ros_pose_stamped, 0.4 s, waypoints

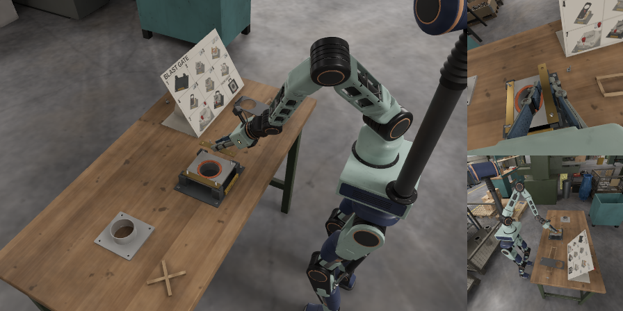R 552 126 124, 73 0 -69, -1 -100 -1, 22. Base. Camera 6 1011 1140, 33 -61 -72, -88 -47 -1
pose: {position: {x: 0.5517, y: 0.1263, z: 0.1242}, orientation: {x: -0.919, y: 0.005, z: -0.395, w: 0.004}}
gripper: {position: 0.0219}
base: {forward: 0.0000, left: 0.0000, turn_left: 0.000}

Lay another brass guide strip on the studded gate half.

pose: {position: {x: 0.5506, y: 0.1325, z: 0.1222}, orientation: {x: -0.918, y: 0.004, z: -0.396, w: 0.006}}
gripper: {position: 0.0004}
base: {forward: 0.0000, left: -0.0003, turn_left: 0.000}
